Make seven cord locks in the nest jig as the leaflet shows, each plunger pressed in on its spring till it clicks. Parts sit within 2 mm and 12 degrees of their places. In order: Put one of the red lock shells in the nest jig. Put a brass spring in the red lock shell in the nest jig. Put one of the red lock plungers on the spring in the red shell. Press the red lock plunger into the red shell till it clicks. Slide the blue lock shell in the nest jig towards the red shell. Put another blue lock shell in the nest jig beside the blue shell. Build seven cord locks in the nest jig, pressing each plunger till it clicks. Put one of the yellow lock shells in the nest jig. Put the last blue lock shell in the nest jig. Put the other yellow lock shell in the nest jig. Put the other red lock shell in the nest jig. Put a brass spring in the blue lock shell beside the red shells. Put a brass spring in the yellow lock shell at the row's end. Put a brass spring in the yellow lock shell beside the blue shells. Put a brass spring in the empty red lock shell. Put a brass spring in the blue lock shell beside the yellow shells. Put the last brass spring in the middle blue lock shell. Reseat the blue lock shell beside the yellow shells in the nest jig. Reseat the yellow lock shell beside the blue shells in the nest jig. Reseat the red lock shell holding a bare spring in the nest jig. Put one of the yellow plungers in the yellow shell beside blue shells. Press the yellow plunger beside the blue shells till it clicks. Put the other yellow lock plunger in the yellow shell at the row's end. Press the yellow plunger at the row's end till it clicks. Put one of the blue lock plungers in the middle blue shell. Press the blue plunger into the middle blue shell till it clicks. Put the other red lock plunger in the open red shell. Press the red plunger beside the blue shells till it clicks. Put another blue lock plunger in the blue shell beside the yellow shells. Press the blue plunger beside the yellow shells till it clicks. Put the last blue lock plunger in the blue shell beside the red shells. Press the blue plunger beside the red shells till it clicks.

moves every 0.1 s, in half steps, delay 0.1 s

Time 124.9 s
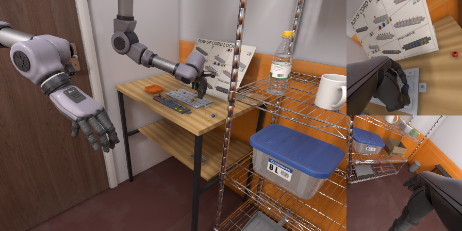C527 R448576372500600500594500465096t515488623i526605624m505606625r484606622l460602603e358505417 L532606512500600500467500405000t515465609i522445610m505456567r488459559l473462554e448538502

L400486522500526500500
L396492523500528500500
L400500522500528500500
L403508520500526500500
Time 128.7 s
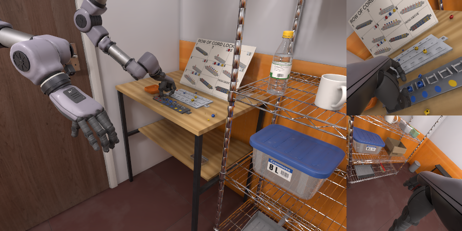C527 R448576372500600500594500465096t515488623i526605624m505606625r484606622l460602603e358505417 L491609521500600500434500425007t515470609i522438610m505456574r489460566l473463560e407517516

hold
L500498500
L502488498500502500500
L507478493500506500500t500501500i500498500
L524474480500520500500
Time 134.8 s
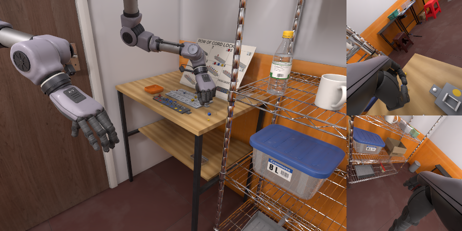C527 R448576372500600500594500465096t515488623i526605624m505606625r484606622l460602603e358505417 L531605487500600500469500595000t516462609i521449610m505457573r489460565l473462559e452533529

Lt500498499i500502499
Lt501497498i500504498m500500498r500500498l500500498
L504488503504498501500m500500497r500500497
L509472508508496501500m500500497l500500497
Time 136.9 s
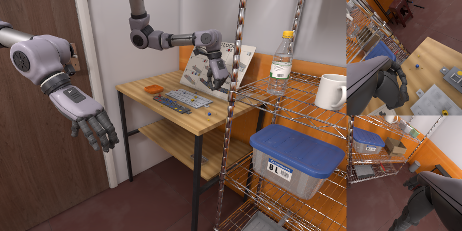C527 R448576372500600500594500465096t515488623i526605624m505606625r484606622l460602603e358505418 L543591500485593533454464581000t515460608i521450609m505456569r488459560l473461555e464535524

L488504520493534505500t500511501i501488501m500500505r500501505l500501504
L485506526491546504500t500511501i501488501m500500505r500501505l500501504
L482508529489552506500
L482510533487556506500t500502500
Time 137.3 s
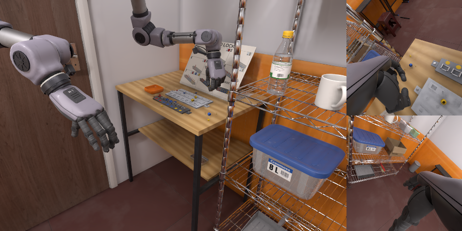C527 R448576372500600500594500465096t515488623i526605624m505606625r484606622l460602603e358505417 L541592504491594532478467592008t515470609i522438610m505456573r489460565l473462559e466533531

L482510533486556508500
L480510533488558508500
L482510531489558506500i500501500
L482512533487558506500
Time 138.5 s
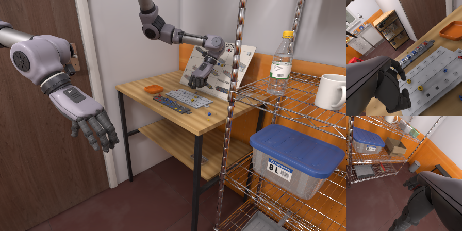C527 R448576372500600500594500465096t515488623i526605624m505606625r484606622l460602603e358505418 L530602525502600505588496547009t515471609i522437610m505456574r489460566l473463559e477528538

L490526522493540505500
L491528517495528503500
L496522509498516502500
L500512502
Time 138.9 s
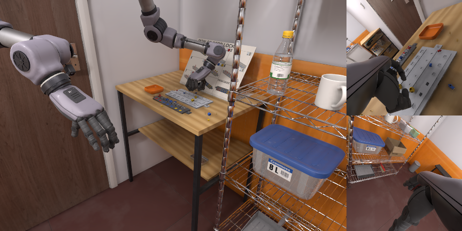C527 R448576372500600500594500465096t515488623i526605624m505606625r484606622l460602603e358505418 L528606528500600500596500527009t515471609i522437610m505456574r489460566l473463559e479529534

L500504500
hold
hold
hold
L502510500500508500500
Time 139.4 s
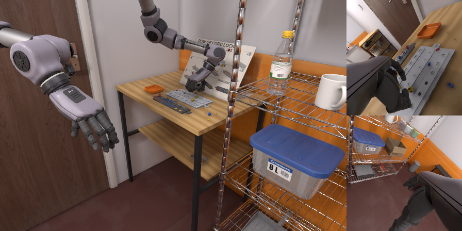C527 R448576372500600500594500465096t515488623i526605624m505606625r484606622l460602603e358505418 L528607528500600500596500526009t515471609i522437610m505456574r489460566l473463559e479530532

L500518502500514500500
L500520500502510500500
L500518500
L500516500
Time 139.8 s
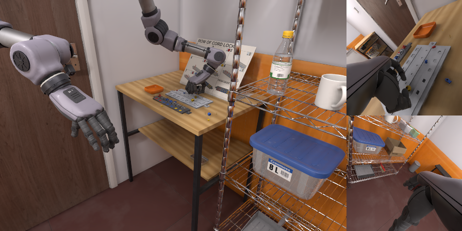C527 R448576372500600500594500465096t515488623i526605624m505606625r484606622l460602603e358505418 L528611529500600501598500520009t515471609i522437610m505456574r489460566l473463559e481531528

L500514500
L500510500
L500506500
hold
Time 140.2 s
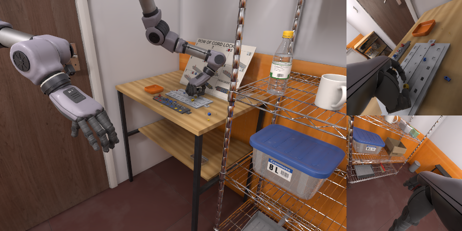C527 R448576372500600500594500465096t515488623i526605624m505606625r484606622l460602603e358505418 L528613529500600501598500520009t515471609i522437610m505456574r489460566l473463559e482532527

hold
Lt501498500i500502500
Lt501495500i500505500
hold
Li500505500
Lt500497500i500505500
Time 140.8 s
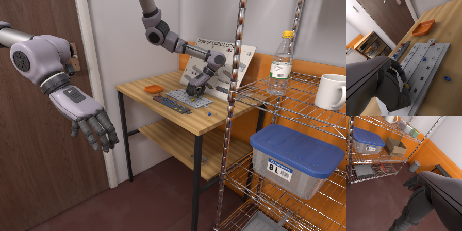C527 R448576372500600500594500465096t515488623i526605624m505606625r484606622l460602603e358505418 L528614529500600501598500520004t516467609i522441610m505456574r489460566l473463559e482532527

Li500505500
Lt500497500i500505500
Lt500500499i500502499
Lt501497498i500504497m500500498r500499498l500500499
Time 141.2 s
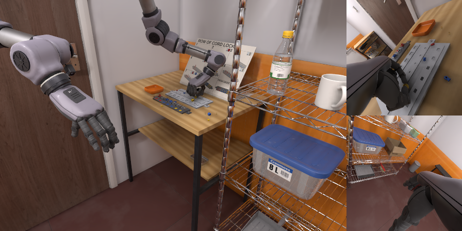C527 R448576372500600500594500465096t515488623i526605624m505606625r484606622l460602603e358505417 L528613529500600501598500520000t516465609i522445611m505456574r489460566l473463559e482532527

Lm500500497r500500497l500500497
Lt501495498i500505498m500500497
Lm500500497r500500497
Lm500500497r500500497l500500498
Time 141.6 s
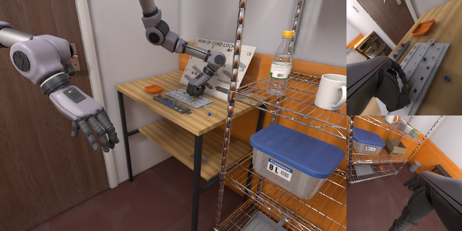C527 R448576372500600500594500465096t515488623i526605624m505606625r484606622l460602603e358505417 L528613529500600501598500520000t516466609i522445610m505456571r489460564l473462557e482532527

Lm500500497
Lm500500497r500499498l500499498
L500498500
L500488500
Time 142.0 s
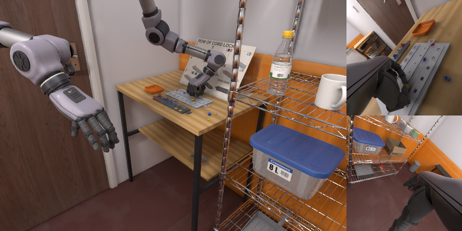C527 R448576372500600500594500465096t515488623i526605624m505606625r484606622l460602603e358505417 L528613529500600501598500520000t516466609i521446611m505456568r489460561l473462555e482532527

L498474498
L494464487500492500500
L485462471498484500500
L476468453498474500500
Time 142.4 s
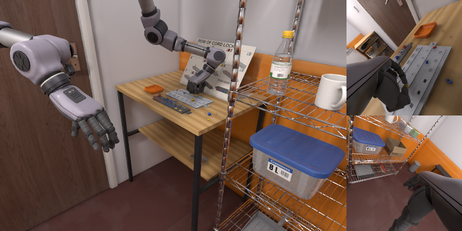C527 R448576372500600500594500465096t515488623i526605624m505606625r484606622l460602603e358505417 L528609527500600501598500522000t516466609i521446611m505456567r488459560l473462554e479531530

L469476439498466500500
L466486433498462502500
L462492430498460502500
L465500428498462500500
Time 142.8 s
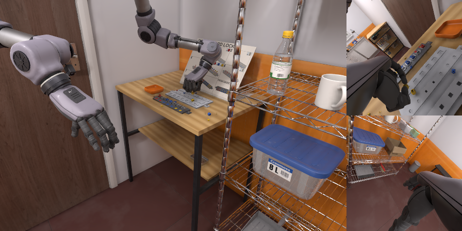C527 R448576372500600500594500465096t515488623i526605624m505606625r484606622l460602603e358505417 L522603516500600501590499543000t516466609i521446611m505456567r488459560l473462554e471531534

L465506428498462500500
L467514435498464500500
L470520441498466502500
L478526457498474500500
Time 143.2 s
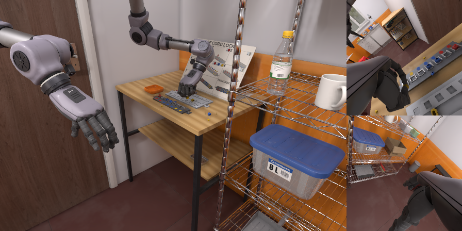C527 R448576372500600500594500465096t515488623i526605624m505606625r484606622l460602603e358505418 L514605500500600500574500568000t516466609i521446611m505456567r488459560l473462554e459533530

L487526473500484500500
L494518487
L497510493
hold
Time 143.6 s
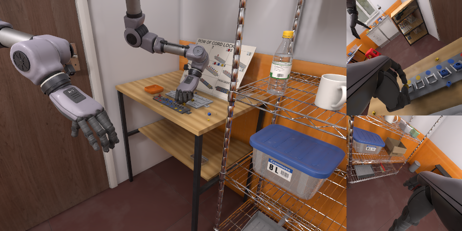C527 R448576372500600500594500465096t515488623i526605624m505606625r484606622l460602603e358505418 L511609495500600500567500575000t516466609i521446611m505456567r488459560l473462554e457534527

hold
hold
L500502500
L500506500
L498510500
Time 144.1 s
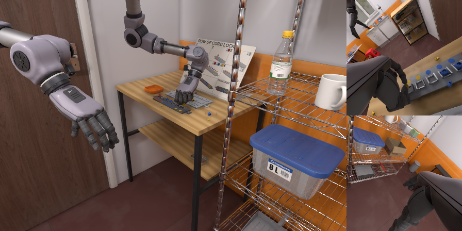C527 R448576372500600500594500465096t515488623i526605624m505606625r484606622l460602603e358505418 L511610495500600500567500575000t516466609i521446611m505456567r488459560l473462554e457534526

L498510500
L498510502t501496498i500505496r500499499l500499499
L500510500
L500512500
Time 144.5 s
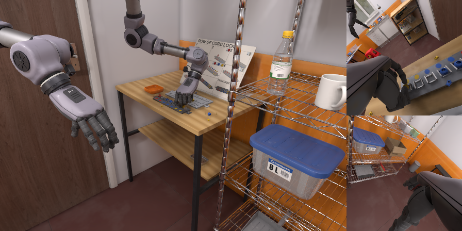C527 R448576372500600500594500465096t515488623i526605624m505606625r484606622l460602603e358505417 L510612495500600500567500574000t516466609i521446611m505456567r488459560l473461554e457534526

L500510500
L500506500
L500504500t501496499i500503498
Lt500499500i500501500
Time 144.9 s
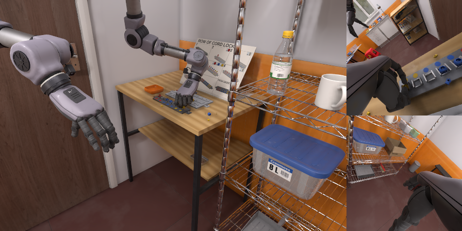C527 R448576372500600500594500465096t515488623i526605624m505606625r484606622l460602603e358505418 L511613495500600500567500575001t515467609i521446609m505456567r488458559l472461553e457535525

L500500500t500501500i500499500
hold
Li500498500
Lt500502500
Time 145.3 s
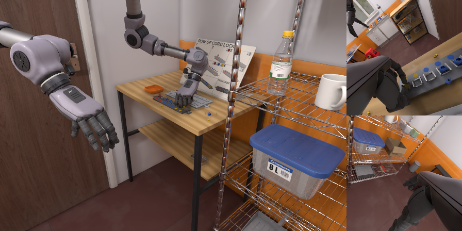C527 R448576372500600500594500465096t515488623i526605624m505606625r484606622l460602603e358505418 L511613495500600500567500575001t515467609i522446609m505456567r488458559l472461553e457535525

Lt500504500i500496500
Li500493500m500500503r500501502l500501502
Lt500501499m500500505r500501504l500501504
L500496500t500499499m500500506r500501505l500501504
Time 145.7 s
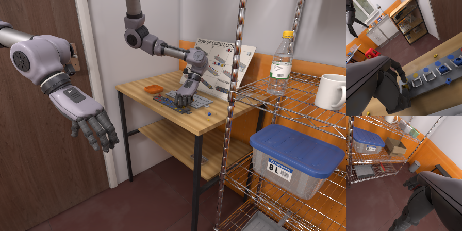C527 R448576372500600500594500465096t515488623i526605624m505606625r484606622l460602603e358505418 L511614495500600500567500574008t515471609i522440609m505456568r488458560l473461554e457535525

L500492500i500499500r500501505l500501504
L500484500m500500503
L500478500t500499500
L498480500l500500501
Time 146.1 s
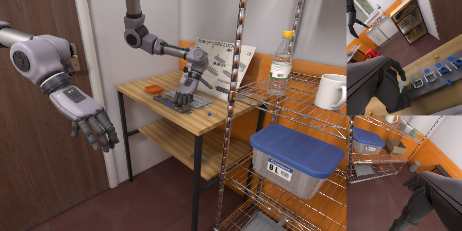C527 R448576372500600500594500465096t515488623i526605624m505606625r484606622l460602603e358505417 L511611495500600500567500575008t515470608i522438610m505456573r489460566l473462559e457535526

L500486500
L500492500
hold
hold
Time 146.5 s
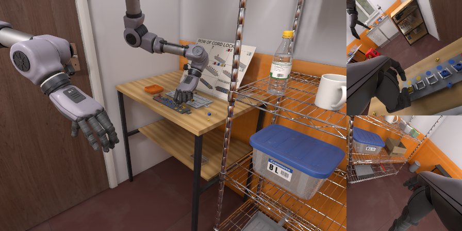C527 R448576372500600500594500465096t515488623i526605624m505606625r484606622l460602603e358505417 L511608495500600500567500574007t515469608i522438610m505456574r489460566l473462559e456534527

L500500500
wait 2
L502498500495500505500t500502500i500499500
L504496503492500511500
L507496503487500516500
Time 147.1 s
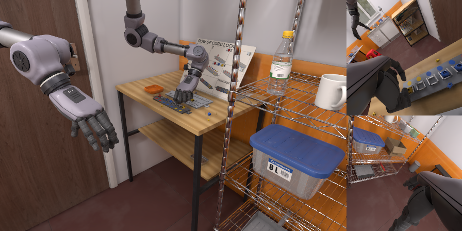C527 R448575371500600500594500465096t515488623i526605624m505606625r484606622l460602603e358505418 L510608495497600498567503574008t515470608i522437610m505456574r489460566l473462559e457534528

L507500503485498517500
L507504503487498516500
L506504503490500512500
L502504500
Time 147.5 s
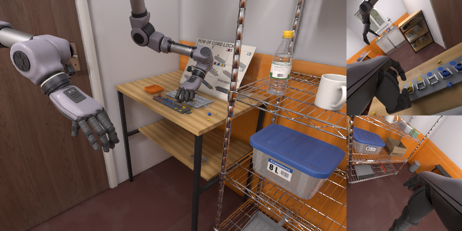C527 R448576372500600500594500465096t515488623i526605624m505606625r484606622l460602603e358505417 L512608496487598489565517574009t515471608i522437610m505456574r489460566l473462559e464533530

L502504502
L500504500500500502500
hold
hold
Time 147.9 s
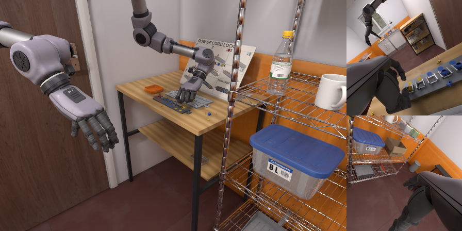C527 R448576372500600500594500465096t515488623i526605624m505606625r484606622l460602603e358505418 L512609496484598487565520574009t515471608i522437610m505456574r489460566l473462559e467533529

hold
L498506500
L498512500
L498514498
L498514498
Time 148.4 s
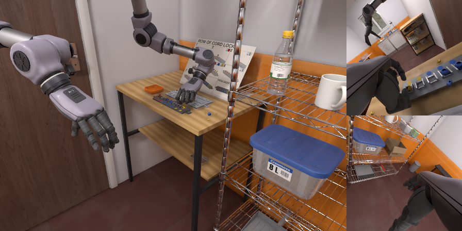C527 R448576372500600500594500465096t515488623i526605624m505606625r484606622l460602603e358505418 L512610496484598487565520573009t515471608i522437610m505456574r489460566l473462559e467533528

L498512498
L498510500
L498506500
hold
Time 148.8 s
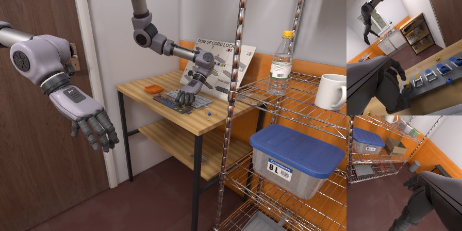C527 R448576372500600500594500465096t515488623i526605624m505606625r484606622l460602603e358505418 L511613495484598487565520573009t515471608i522437610m505456574r489460566l473462559e468534526

hold
L500500500t500497500i500502500
Lt500494500i499505500
hold
Li499505500
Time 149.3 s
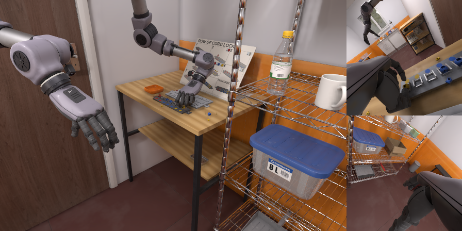C527 R448576372500600500594500465096t515488623i526605624m505606625r484606622l460602603e358505418 L511613495484598487565520573006t515469608i522439610m505456574r489460566l473462559e467534526

Lt500498500i499505500
Li499505500
Lt500498500i499505500
Lt500501499i500501499
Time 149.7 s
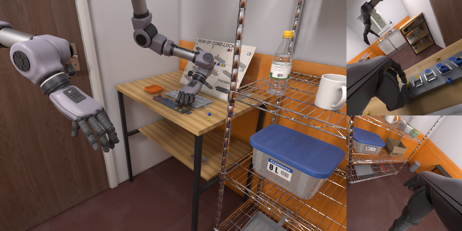C527 R448576372500600500594500465096t515488623i526605624m505606625r484606622l460602603e358505417 L511613495484598487565520573000t515465608i522445610m505456574r489460566l473462559e468534526

Lt501497498i500503497m500500498r500500499l500500499
Lm500500497r500500497l500500497
Li500503499m500500497
L500498500t500498500i500502500m500500497r500500497
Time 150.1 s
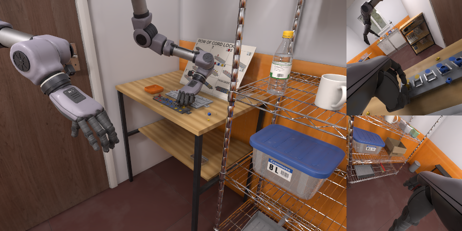C527 R448576372500600500594500465096t515488623i526605624m505606625r484606622l460602603e358505417 L511613495484598487565520573000t516464607i521447608m505456572r489460565l473462558e467534526

L500492500500500498500m500500497r500500497l500500498
L498492500505500495500t499499502i500500502m500500504r500500503l500500503
L498496500t500497501i500502501
Lt500496501
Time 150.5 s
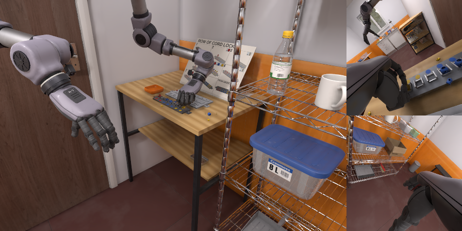C527 R448576372500600500594500465096t515488623i526605624m505606625r484606622l460602603e358505417 L511612495486598489565518574000t516462608i521449608m505456570r489460562l473462556e466534527

Lt500495500m500500501
Lt500498499i500502499
L498496500503500496500t500501499i500500499
L498492500505500493500t500506500i500494500
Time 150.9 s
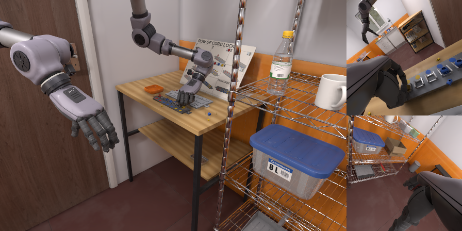C527 R448576372500600500594500465096t515488623i526605624m505606625r484606622l460602603e358505417 L511612495486598489565517574000t515459609i521449610m505457574r489460566l473462559e466534527

L498488500508500487500t500510501i501489500
L498490498511500484500t500509500i501488500
L498492498513500486500
L498496498510500490500
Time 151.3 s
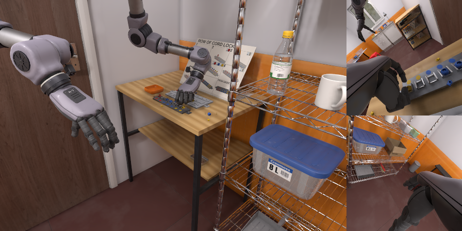C527 R448576372500600500594500465096t515488623i526605624m505606625r484606622l460602603e358505417 L511610495495600495566507575005t515468609i522440610m505457574r489460566l473462559e460534528

L500498500505500493500
hold
L500500500500500498500
hold
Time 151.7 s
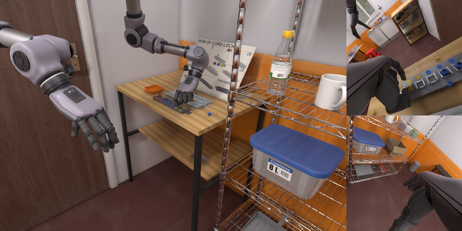C527 R448576372500600500594500465096t515488623i526605624m505606625r484606622l460602603e358505418 L511609495500600500566500575009t515470608i522436609m505457574r489460566l473462559e457534527

hold
hold
L500506500
L498512500
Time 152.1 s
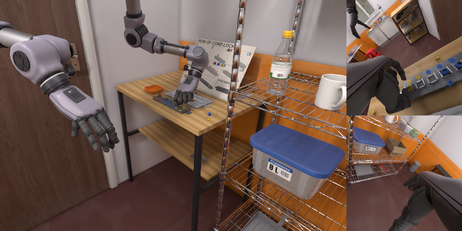C527 R448576372500600500594500465096t515488623i526605624m505606625r484606622l460602603e358505418 L511609495500600500566500575009t515471608i522436609m505457574r489460566l473462559e457534527

L500514500
L500514500
L500512500500498500500
L500510500
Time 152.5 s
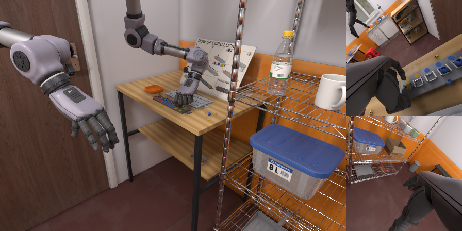C527 R448576372500600500594500465096t515488623i526605624m505606625r484606622l460602603e358505418 L511612495500600500566500575009t515471608i522436609m505457574r489460566l473462559e457535526

L500506500
L500504500
hold
hold
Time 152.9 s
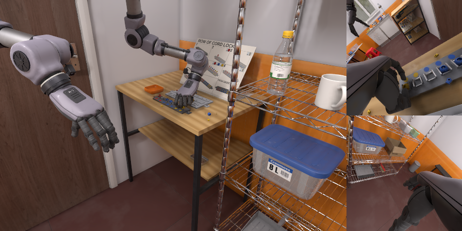C527 R448576372500600500594500465096t515488623i526605624m505606625r484606622l460602603e358505418 L511614495500600500566500575009t515471608i522436609m505457574r489460566l473462559e458535525

Lt500496500i500502500
Lt500493500i499505500
hold
Lt500497500i499505500
Lt501503500i500505500
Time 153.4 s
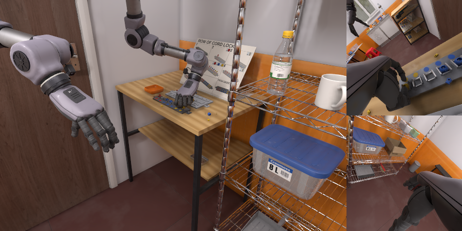C527 R448576372500600500594500465096t515488623i526605624m505606625r484606622l460602603e358505418 L511614495500600500566500575002t515465609i522441609m505457574r489460566l473462559e458535525

Li500505500
Li499505500
Li500505500
Lt500497499i500501499
